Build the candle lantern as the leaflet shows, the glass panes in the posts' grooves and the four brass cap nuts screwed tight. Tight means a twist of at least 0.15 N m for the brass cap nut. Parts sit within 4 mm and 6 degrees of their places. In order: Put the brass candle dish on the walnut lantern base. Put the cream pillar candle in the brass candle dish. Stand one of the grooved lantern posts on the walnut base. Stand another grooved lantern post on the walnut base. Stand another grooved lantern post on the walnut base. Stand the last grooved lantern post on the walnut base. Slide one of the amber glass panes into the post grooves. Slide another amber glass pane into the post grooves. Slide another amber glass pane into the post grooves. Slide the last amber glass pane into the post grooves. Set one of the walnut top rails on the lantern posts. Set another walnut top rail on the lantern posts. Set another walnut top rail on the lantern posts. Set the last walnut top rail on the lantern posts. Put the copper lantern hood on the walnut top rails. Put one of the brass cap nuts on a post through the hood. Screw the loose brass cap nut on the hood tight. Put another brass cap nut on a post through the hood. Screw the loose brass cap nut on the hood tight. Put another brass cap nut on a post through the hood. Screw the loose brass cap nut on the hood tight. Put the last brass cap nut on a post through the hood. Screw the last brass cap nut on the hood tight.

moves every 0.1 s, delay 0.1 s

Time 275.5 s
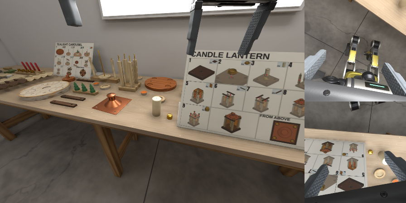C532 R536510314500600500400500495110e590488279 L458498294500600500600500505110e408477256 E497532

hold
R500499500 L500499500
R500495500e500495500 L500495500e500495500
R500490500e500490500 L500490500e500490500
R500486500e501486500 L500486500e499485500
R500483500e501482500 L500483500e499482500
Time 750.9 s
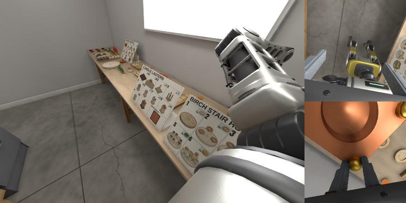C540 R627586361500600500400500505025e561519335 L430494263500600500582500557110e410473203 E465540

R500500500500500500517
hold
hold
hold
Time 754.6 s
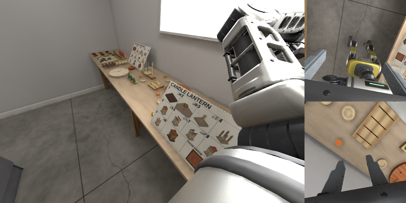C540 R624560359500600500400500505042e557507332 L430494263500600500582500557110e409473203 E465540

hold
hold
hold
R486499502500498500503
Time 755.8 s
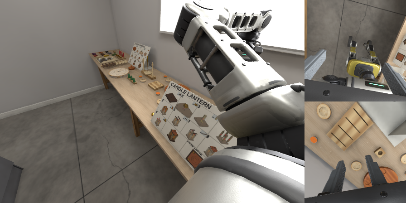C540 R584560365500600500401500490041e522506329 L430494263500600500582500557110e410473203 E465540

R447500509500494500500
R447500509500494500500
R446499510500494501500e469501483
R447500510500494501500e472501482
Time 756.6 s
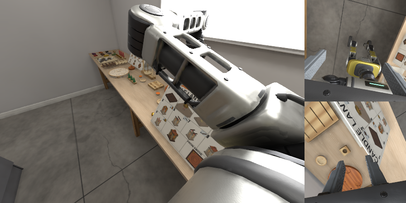C540 R538560373501600500404501472041e495510315 L430494263500600500582500557110e410473203 E465540

R447504509500494501500
R448509510500494500500
R450517509500494500500
R455526508500494501500
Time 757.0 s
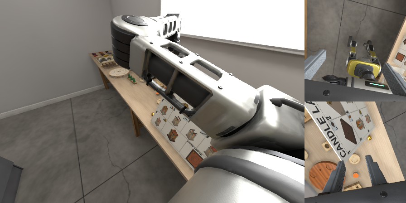C540 R515564377501600500407500464041e489515310 L430494263500600500582500557110e410473203 E465540

R461534507500494501500
R470542506500494500500
R478548504500494500500
R486551502501494501500
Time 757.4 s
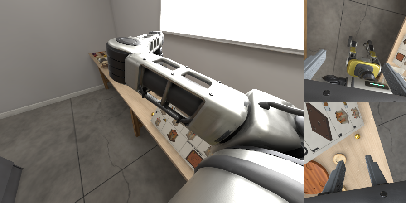C540 R502582380501600499410500455041e486524310 L430494263500600500582500557110e410473203 E465540

R493553501501494501500e498522501
R498554500500495500500e501521503
R500554501500495500500e504525505
R500553501500494500500
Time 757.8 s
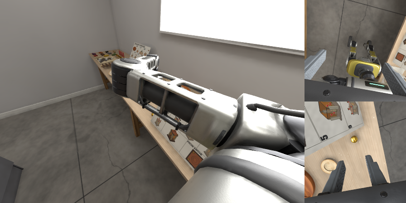C540 R500605380500600499414500448041e486535311 L430494263500600500582500557110e410473203 E465540

R500550500501494500500
R500541500501496500500
R500530500500498500500
R500515500500499500500
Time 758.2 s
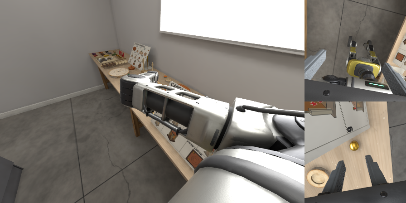C540 R500623380500600499418500443041e489544313 L430494263500600500582500557110e410473203 E465540

hold
hold
hold
R500500500
hold
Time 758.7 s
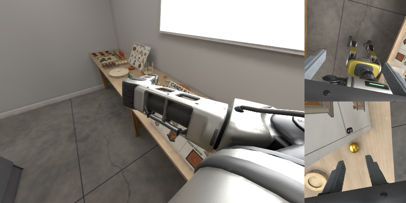C540 R500624380500600500418500443041e489545313 L430494263500600500582500557110e410473203 E465540

R501501499
hold
hold
hold
R503510496
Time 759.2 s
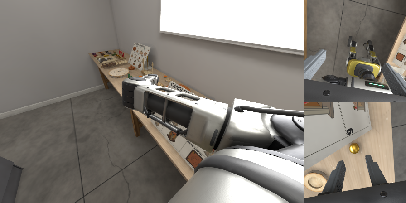C540 R500624380500600500418500443041e489545313 L430494263500600500582500557110e410473203 E465540

R505522493
R504529494
R502529498
R501522500
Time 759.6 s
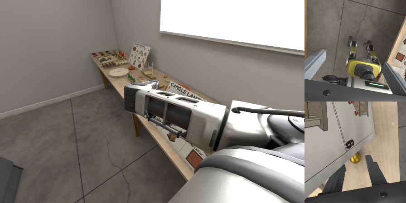C540 R501635378500600500418500443041e490551313 L430494263500600500582500557110e410473203 E465540

R500513500
R499506500
hold
hold
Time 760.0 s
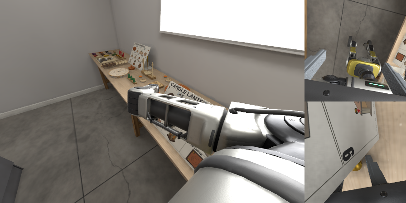C540 R501639378500600500418500443041e491553313 L430494263500600500582500557110e410473203 E465540

hold
R500491500
R500481500
R500474500
R500473499
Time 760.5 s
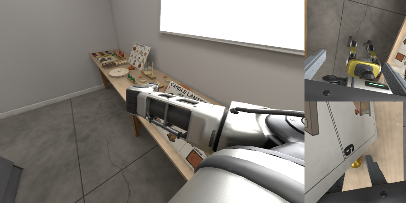C540 R501634378500600500418500443041e489549312 L430494263500600500582500557110e410473203 E465540

R501476500
R501482500
R500491500
hold
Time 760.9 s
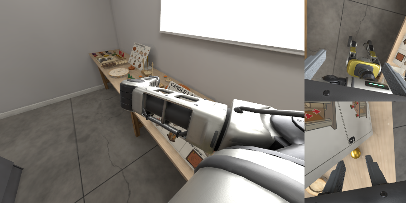C540 R501625377500600500418500443041e487545311 L430494263500600500582500557110e410473203 E465540

hold
R500512500
R500524499
R500530500
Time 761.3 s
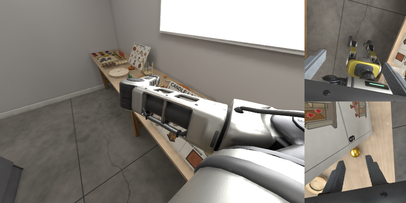C540 R501628377500600500418500443041e488548312 L430494263500600500582500557110e410473203 E465540

R499528500
R500521500
R500513500501500501500
R500506500
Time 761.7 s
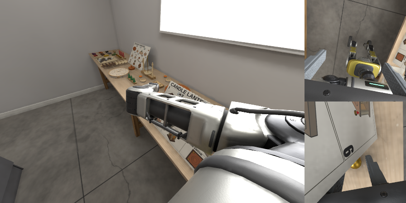C540 R501638377500600500418500443041e491553313 L430494263500600500582500557110e410473203 E465540

hold
hold
hold
R499491500
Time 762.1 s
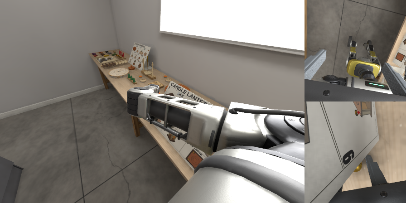C540 R501639377499600500418500443041e491553313 L430494263500600500582500557110e410473203 E465540

R499481501
R499474501
R500473500
R500476500
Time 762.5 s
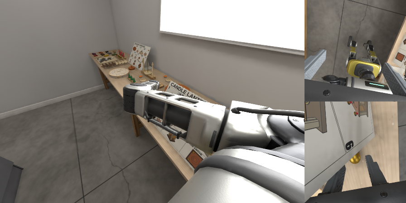C540 R501629378499600501418500443041e488548312 L430494263500600500582500557110e410473203 E465540

R500482500
R500491500
hold
R500500500
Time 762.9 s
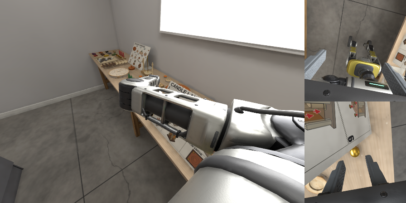C540 R501625377499600500418500443041e487545311 L430494263500600500582500557110e410473203 E465540

hold
R500502500
R500511500
R501522500
R501528500499500499500
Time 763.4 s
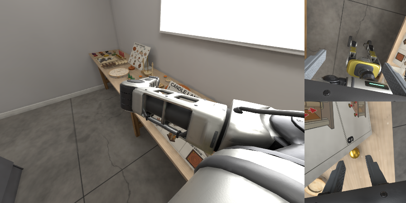C540 R501629378500600500418500443041e488548312 L430494263500600500582500557110e410473203 E465540

R500528500
R500522500
R500513500
R500505500
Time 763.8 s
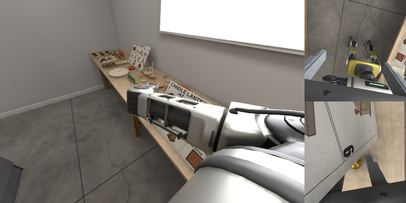C540 R501638377500600499418500443041e491553313 L430494263500600500582500557110e410473203 E465540

hold
hold
R500492500
R500482500
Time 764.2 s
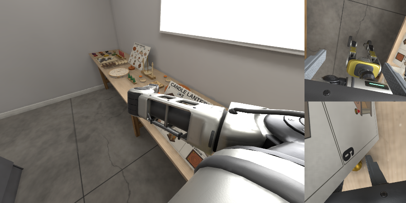C540 R501638377500600499418500443041e491553313 L430494263500600500582500557110e410473203 E465540

R500475500
R500473500
R500476500
R500483500e497487500
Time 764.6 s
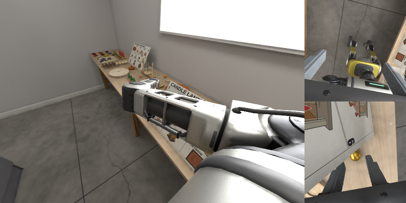C540 R501627378500600500418500443041e488547311 L430494263500600500582500557110e410473203 E465540

R500491500
hold
hold
hold
R500512500
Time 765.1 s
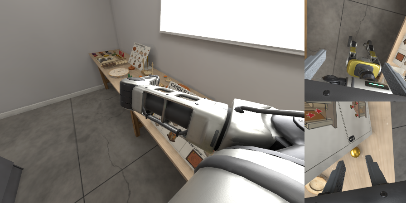C540 R501625377500600500418500442041e487545312 L430494263500600500582500557110e409473203 E465540

R500523500
R500529500
R500527500
R500521500
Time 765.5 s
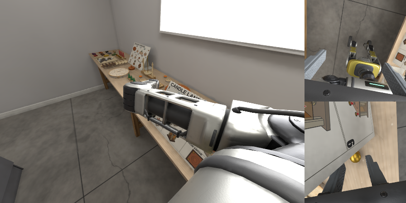C540 R501634377500600499418500442041e490551313 L430494263500600500582500557110e409473203 E465540

R499513500
R500506500
hold
hold
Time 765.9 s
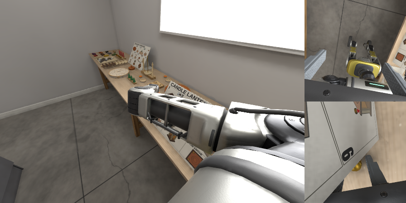C540 R501639377500600500418500443041e491553313 L430494263500600500582500557110e409473203 E465540

R500500500500500500492
hold
R500500500500500500492
hold
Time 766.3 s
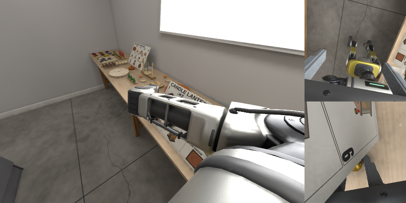C540 R501639377500600500418500443025e491553313 L430494263500600500582500557110e409473203 E465540

R500500500500500500492
hold
R500499500
R500494500
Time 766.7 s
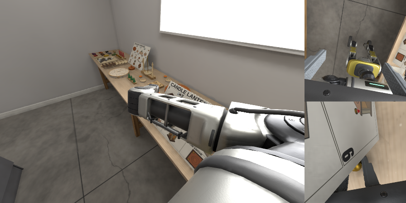C540 R501639377500600500418500443025e491553313 L430494263500600500582500557110e409473203 E465540

R500487500
R500477500
R500468500
R499457500
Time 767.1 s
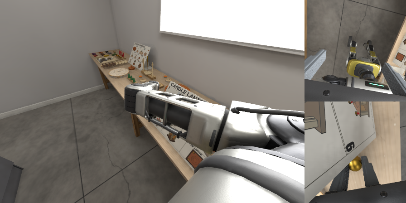C540 R501630377500600500418500443025e488548312 L430494263500600500582500557110e409473203 E465540

R500449501500500500500
R500446500
R500446500
R500446500
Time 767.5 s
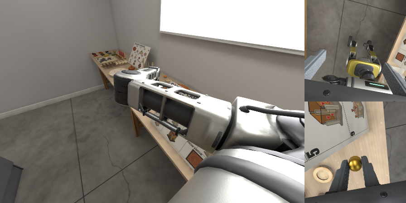C540 R501607378500600500418500442025e485536309 L430494263500600500582500557110e409473203 E465540

R500445500
R500445500
R500446500
R500446500
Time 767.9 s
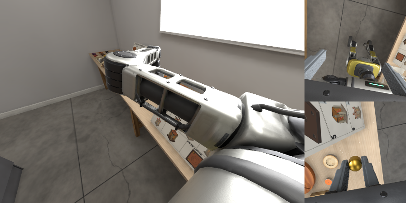C540 R501584378500600500418500443025e484525307 L430494263500600500582500557110e410473203 E465540

R500447500e505473498
R501451500e507474500
R500458500
R500475500
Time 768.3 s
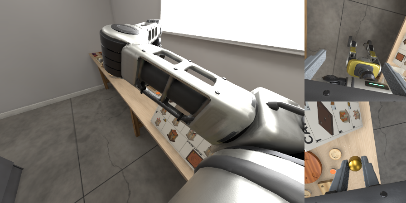C540 R501562377500600500418500443025e487514307 L430494263500600500582500557110e409473203 E465540

hold
hold
hold
B499500500
B494500500
